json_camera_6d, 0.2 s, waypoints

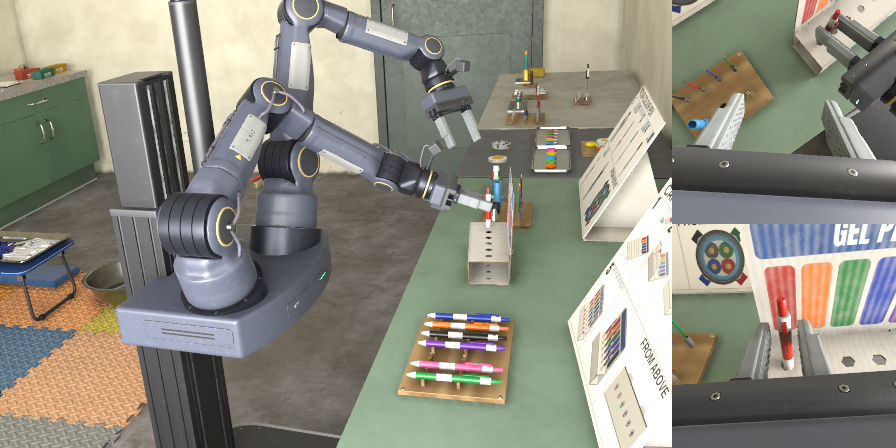R 327 -45 1598, 95 31 -7, -18 35 -92, 24. L 295 -197 1701, 37 92 -13, -82 26 -52, 70. Base. Camera 640, -8 -94 -34
{"right": {"position": [0.327, -0.045, 1.598], "rotation": [0.266, -0.883, -0.388, -0.181, 0.349, -0.919], "gripper": 0.024}, "left": {"position": [0.295, -0.197, 1.701], "rotation": [0.445, -0.294, -0.845, -0.815, 0.257, -0.519], "gripper": 0.070}, "base": [0.000, 0.000, 0.000]}

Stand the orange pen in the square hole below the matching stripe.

{"right": {"position": [0.307, -0.045, 1.599], "rotation": [0.278, -0.878, -0.389, -0.181, 0.350, -0.919], "gripper": 0.024}, "left": {"position": [0.295, -0.197, 1.701], "rotation": [0.445, -0.294, -0.846, -0.815, 0.257, -0.519], "gripper": 0.070}, "base": [0.000, 0.000, 0.000]}
